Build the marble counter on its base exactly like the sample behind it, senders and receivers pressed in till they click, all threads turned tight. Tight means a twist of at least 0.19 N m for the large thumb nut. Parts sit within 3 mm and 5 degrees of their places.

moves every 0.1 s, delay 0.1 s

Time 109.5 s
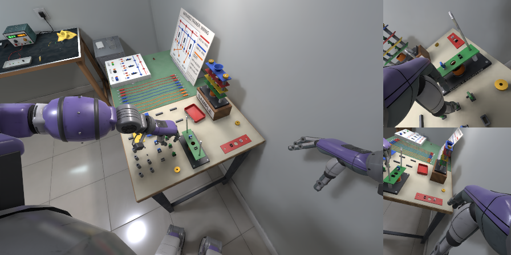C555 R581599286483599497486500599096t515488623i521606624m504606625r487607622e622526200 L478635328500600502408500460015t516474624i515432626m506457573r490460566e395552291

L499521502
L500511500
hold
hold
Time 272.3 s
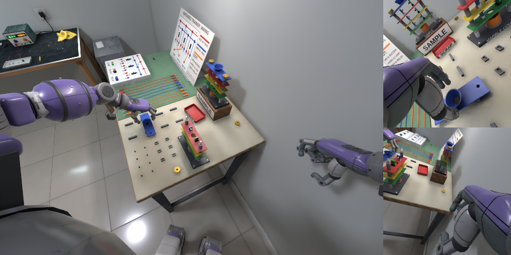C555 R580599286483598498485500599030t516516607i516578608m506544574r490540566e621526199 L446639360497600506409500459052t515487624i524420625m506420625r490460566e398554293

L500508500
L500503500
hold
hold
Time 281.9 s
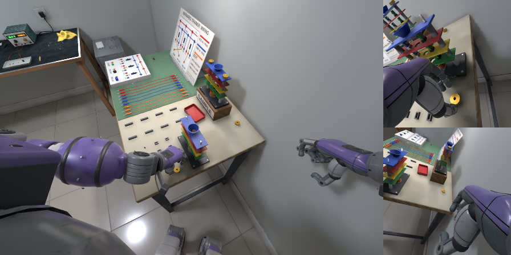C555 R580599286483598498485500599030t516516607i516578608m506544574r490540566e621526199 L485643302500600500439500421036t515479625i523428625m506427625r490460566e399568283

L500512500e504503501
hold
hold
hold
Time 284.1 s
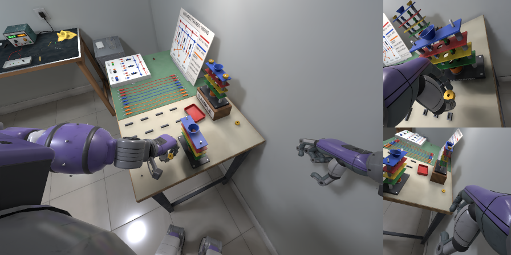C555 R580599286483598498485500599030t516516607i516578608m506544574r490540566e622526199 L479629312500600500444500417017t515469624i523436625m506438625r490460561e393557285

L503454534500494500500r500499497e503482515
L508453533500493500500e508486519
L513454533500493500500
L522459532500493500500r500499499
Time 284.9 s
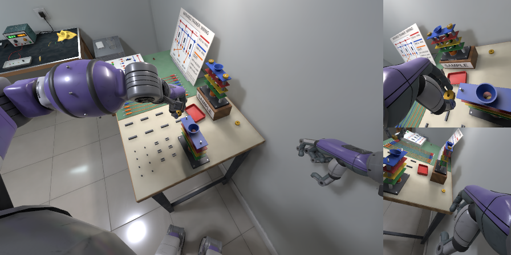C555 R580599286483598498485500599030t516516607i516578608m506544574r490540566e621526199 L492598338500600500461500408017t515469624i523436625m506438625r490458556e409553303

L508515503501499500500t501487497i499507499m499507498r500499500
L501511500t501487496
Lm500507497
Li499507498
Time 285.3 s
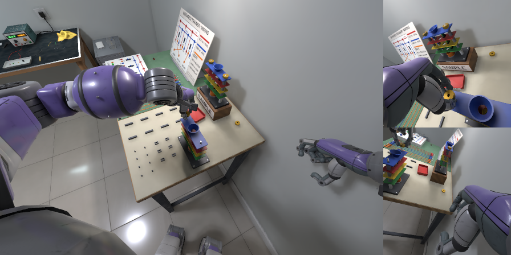C555 R580599286483598498485500599030t516516607i516578608m506544574r490540566e622526199 L496603340500600500463500407016t516469624i523437626m506438626r490457556e412556304

Lt500490497i500506498m500505497
Lm500505498
L499501499502500500500i499505498
L499501498504500499500
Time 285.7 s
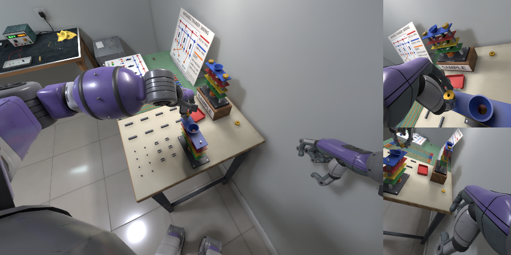C555 R580599286483598498485500599030t516516607i516578608m506544574r490540566e621526199 L496603340500600500463501407017t515469624i524437625m506438625r490457556e412556304

L499503498
L499505499e498499499
L500507501
L500506501
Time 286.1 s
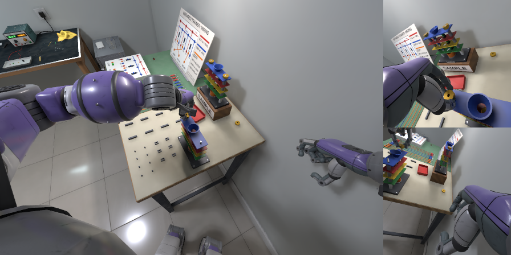C555 R580599286483598498485500599030t516516607i516578608m506544574r490540566e621526199 L496605339501600504463504407017t515469624i524437625m506438625r490457556e411556303

L500506500
L500506500
L500506500
L500504500
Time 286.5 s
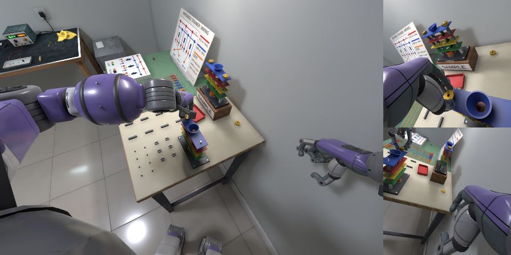C555 R580599286483598498485500599030t516516607i516578608m506544574r490540566e621526199 L496607339501600504463504407017t515469624i524437625m506438625r490457556e411557303

L500500500t502488497i499506499m500506498
hold
L500500500i499507498
hold
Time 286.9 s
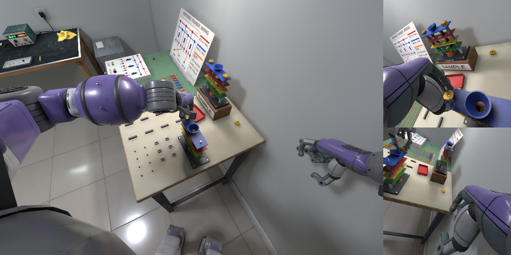C555 R580599286483598498485500599030t516516607i516578608m506544574r490540566e621526199 L496607339501600504463504407017t516469624i524437625m506438625r490457556e411557303

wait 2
L500500501498508501500t501490498i499505499m499505498
L501500502497517502500
L501501501497529501500m500505498
L500501500499538500500t500488496i499505498
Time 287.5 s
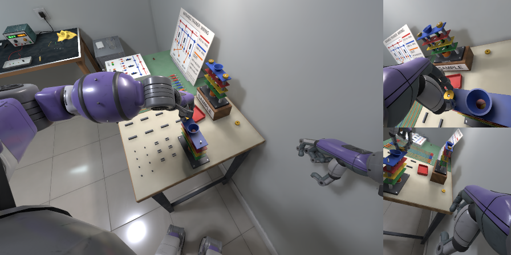C555 R580599286483598498485500599030t516516607i516578608m506544574r490540566e621526199 L496607340499600501448500414017t516470625i524438625m505439625r490457556e408554303

L500501500499541500500t500487496i499505498m500505498e489473502
L500501500500542500500t500486496i499506498m500506498e496465509
L500500500500541500500
L500500500500540500500
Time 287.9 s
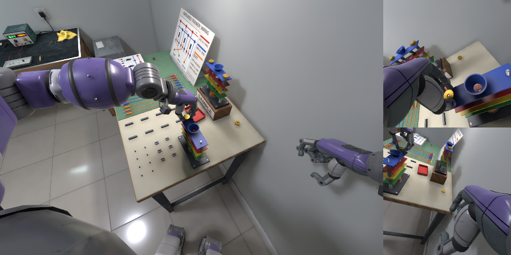C555 R580599286483598498485500599030t516516607i516578608m506544574r490540566e622526199 L496607340499600500410500457016t516469624i524437625m506439625r490457556e406543305

L500501500500540500500
L500501501500542500500e518502513
L500500500499548500500
L500500500499554500500
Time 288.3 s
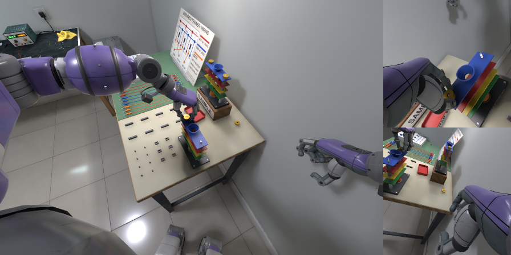C555 R580599286483598498485500599030t516516607i516578608m506544574r490540566e622526199 L496607340500600501401500515016t517468624i524437625m506438625r490457556e413543310

L501501500500557500500
L501501499500560500500t498488496i499508498e552503522
L500500499500559501500
L500500499500560502500e556493517
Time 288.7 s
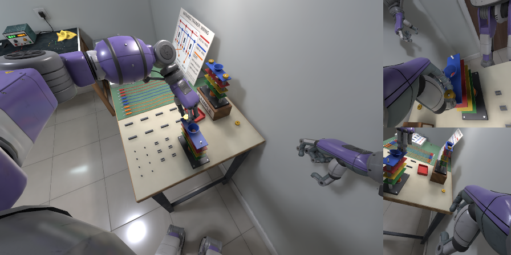C555 R580599286483599498485500599030t516516607i516578608m506544574r490540566e622526199 L496607340501600500442500582016t516469624i524437625m506438625r490457556e433545317

L500501500500559502500
L500500500500555501500e545492508
L500500500500533501500
L499500500501514502500
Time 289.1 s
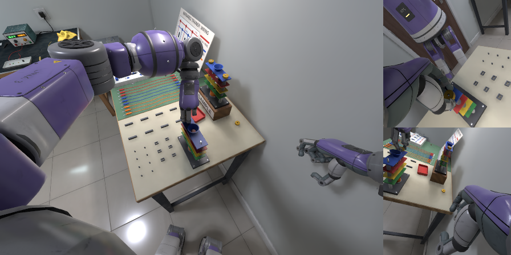C555 R580599286483598498485500599030t516516607i516578608m506544574r490540566e621526199 L496607340501600499516500599016t516469624i524438625m506439625r490457556e449542321

hold
Lt499491497i499504498m500504498
L500500500500497500500t500494499i499503499m500503499
L499500500500489500500t500498500i500501500m500501500
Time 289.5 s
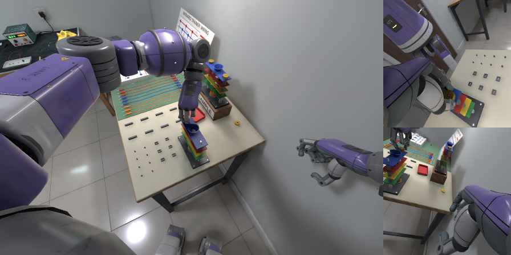C555 R580599286483598498485500599030t516516607i516578608m506544574r490540566e621526199 L496607340500600500521500598016t515469624i524438625m506438625r490457556e450542321

L499500500500478500500t500501500i500500501m500499500
L499501500501465500500i500499500m500499500
L500501500500455500500t501501500i500498500m500499500e463502493
L499500500500449500500t501502500i500497500m500498500
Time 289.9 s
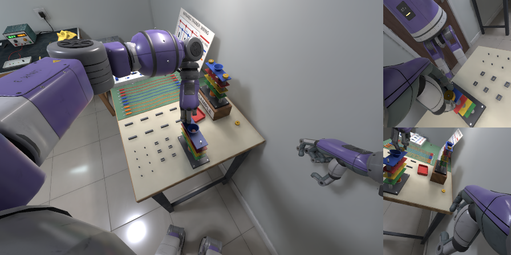C555 R580599286483598498485500599030t516516607i516578608m506544574r490540566e621526199 L496607340500600501483499599020t514471624i524436626m506436626r490457556e440544319

L499500500500446500500t501503500i500497500m500497500
L499500500500445499500t501502500e449499482
L500500500500444499500
L500500500501444499500m500499500r500502504
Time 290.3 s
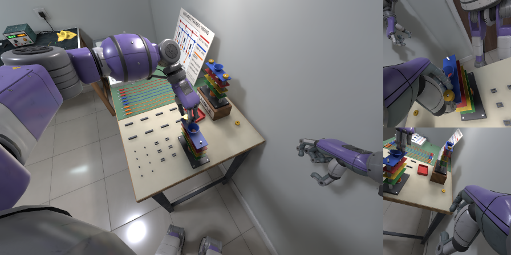C555 R580599286483598498485500599030t516516607i516578608m506544574r490540566e621526199 L496607340498600500426499568025t515474624i524433626m506434626r490457556e425544315

L500501499501447499500t499500500r500501505e463490481
L500500499501451499500r500501505
L500499499500457498500r500501505
L501499499500461498500r500501504
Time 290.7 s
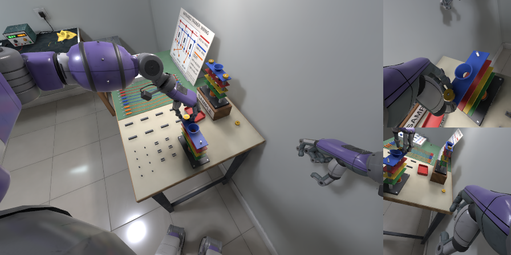C555 R580599286483598498485500599030t516516607i516578608m506544574r490540566e621526199 L496607340498600500400498491026t515474624i524433626m506433626r490458561e408539307

L501500499501461499500r500501504
L501500499501460500500
L501500500500457500500
L501500501501452499500
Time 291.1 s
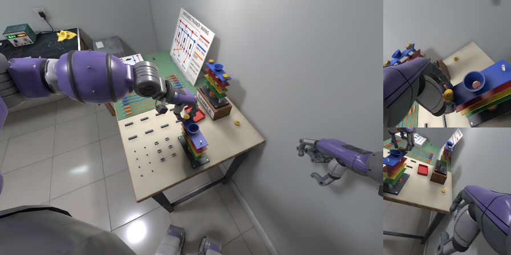C555 R580599286483598498485500599030t516516607i516578608m506544574r490540566e621526199 L496607339499600500416499446026t515474624i524433626m506433626r490460566e406540305

L501500501501446499500
L500499501501445500500
L500500501501444500500
L500500500501445501500e547522516
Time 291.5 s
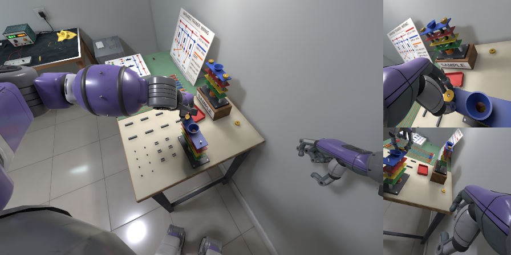C555 R580599286483598498485500599030t516516607i516578608m506544574r490540566e621526199 L496607340500600500482500402026t515474624i524433626m506433626r490460566e418552309

L500500499500456501500
L501500499500478501500
hold
hold
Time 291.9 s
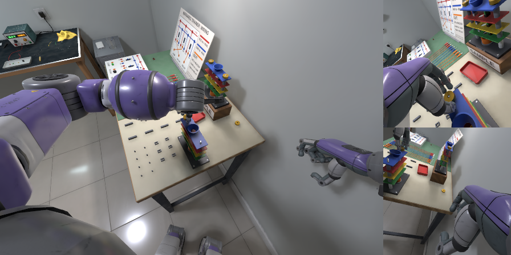C555 R580599286483598498485500599030t516516607i516578608m506544574r490540566e621526199 L496607340501600501531500405026t515474625i524433626m506433626r490460566e428556312

hold
L500500500499502501500t500494500i499506500m501506500
L499500500499505501500
L499500500499512501500i500506500m500506500
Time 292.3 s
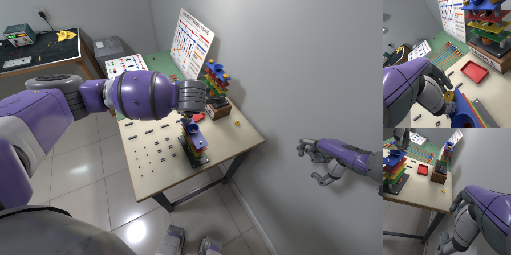C555 R580599286483598498485500599030t516516607i516578608m506544574r490540566e621526199 L496607340500600500529500404021t515472625i524436626m506436626r490460566e428556312

L499501501499521501500t500500499m500502499
L499501501499534500500t500493498i500503499m500503498r500500499e470485492
L499501500499546499500t500486496i499505498m500505497r500500497
L500500499499552499500t501482495i498507497m499506498
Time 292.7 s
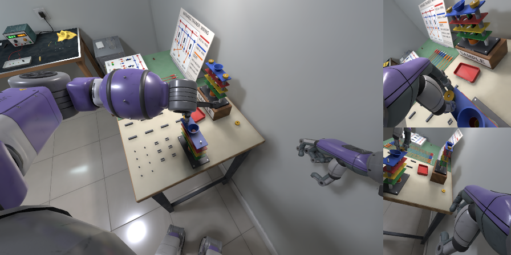C555 R580599286483598498485500599030t516516607i516578608m506544574r490540566e621526199 L496607340498600499494499400018t515472624i524438626m507439625r490460566e417551309

L500500499500555499500r500500497e466477486
L500500499499554499500t501485496i498509497r500500497
L500500499499552499500e487471498
L500500499499546499500t500487496i499510497r500500497e497469504
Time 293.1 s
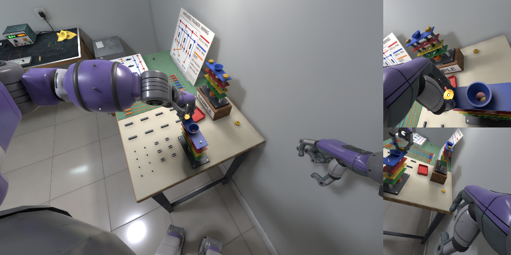C555 R580599286483598498485500599030t516516607i516578608m506544574r490540566e621525199 L496607339498600499427498432016t515469624i523437626m506439625r490460561e407541306

L499499500499541499500
L499500500499537499500r500499497e508487508
L499500500499537499500
L499500500499539500500
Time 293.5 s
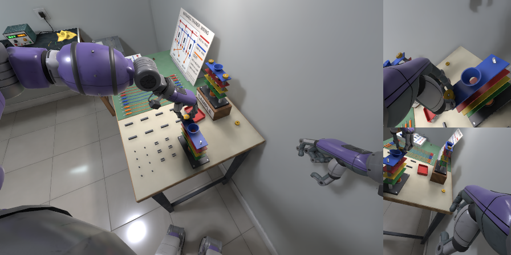C555 R580599286483598498485500599030t516516607i516578608m506544574r490540566e621526199 L496607340498600500401498483016t515469624i524437626m506439625r490459558e409535309

L500500500499542500500r500499498
L500500500499547500500
L499499499499553500500
L499499499498554500500e545505519
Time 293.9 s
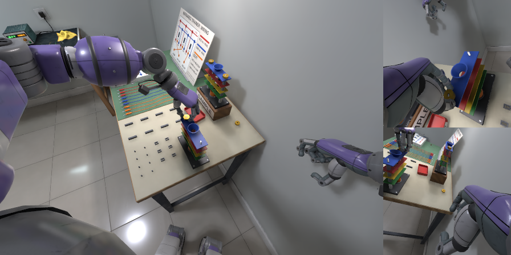C555 R580599286483598498485500599030t516516607i516578608m506544574r490540566e621526199 L496607340499600501410499544016t515469624i524437626m506439625r490458556e420540314

L500500500498554500500
L500500500499554500500
L499499499500555500500t502489497r500499500e550498512
L499499499500554501500
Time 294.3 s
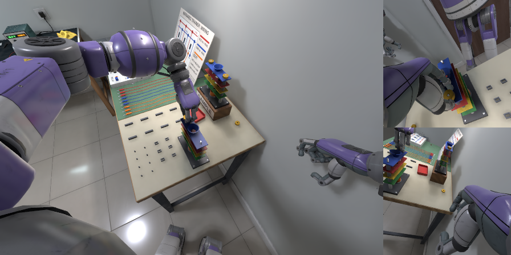C555 R580599286483598498485500599030t516516607i516578608m506544574r490540566e621526199 L496608340500600499467501594016t514469624i524437626m505439626r490458556e441541320

L499499500500548501500t502491498i499507498m501504498
L499499500500527501500
L499499500500510501500
Lt501489497
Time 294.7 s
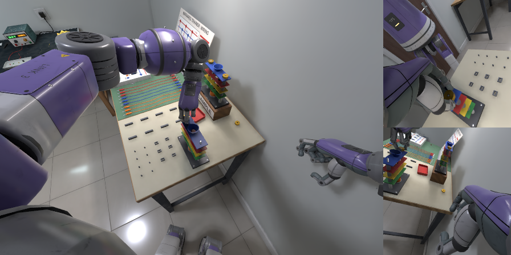C555 R580599286483598498485500599030t516516607i516578608m506544574r490540566e621526199 L496607340499600500520501598017t514470624i524438625m506439625r490457556e451540321

Lt502487496i498508497
L500500500500500500500m500505498
hold
hold
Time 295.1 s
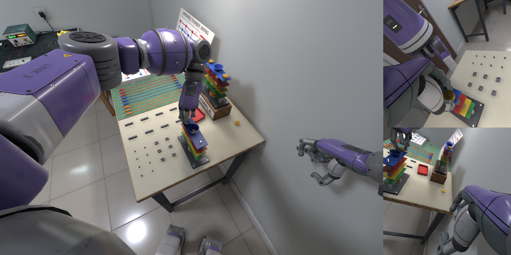C555 R580599286483598498485500599030t516516607i516578608m506544574r490540566e621526199 L496608340499600499522501598017t514470624i523438625m507439625r490457556e451541321

hold
L500500500500500500500
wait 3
L499499501501489499500t502489497i499507498m500504498
L498499501501478499500t501495499i500503499m500502499
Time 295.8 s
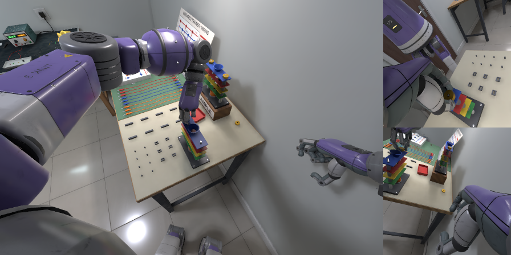C555 R580599286483598498485500599030t516516607i516578608m506544574r490540566e621526199 L496608340499600500517500599017t514470624i523438625m507439625r490457556e450541321

L498499501501465499500t500501500i500499500m499500500
L498499501500455500500t501502500m500499500e461501494
L499499501500448500500t501502500i499498500
L499499500500444499500t501502500i500498500m500499499
